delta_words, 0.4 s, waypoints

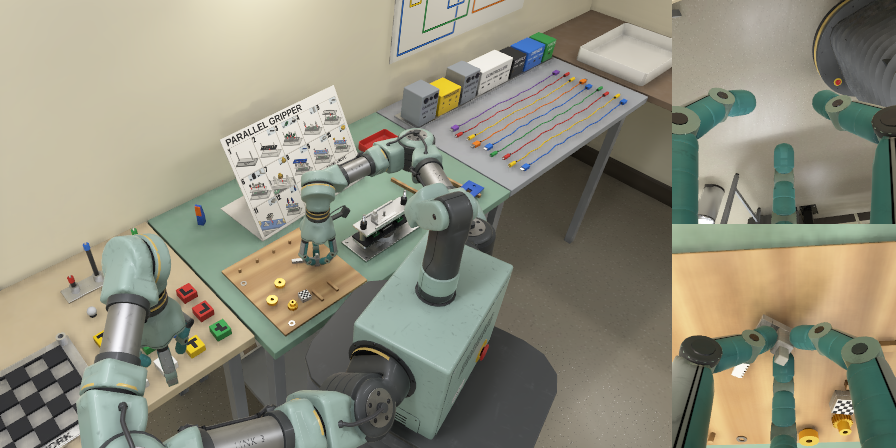R -20 1095 1062, 0 100 0, 16 0 -99, 12, tips 0 -14 146, 12 7 146, -12 7 146. L -263 832 561, 0 100 0, 55 0 84, 50, tips 0 33 147, 29 -16 147, -29 -17 146. Base. Camera 1130, 2 67 74, 100 -3 0

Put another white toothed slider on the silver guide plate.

R up 10 tipright 1 close 12t500509496i488494493m512494493 L right 1 tipaway 0 open 1t500500500i500500500m500500500 B500500500
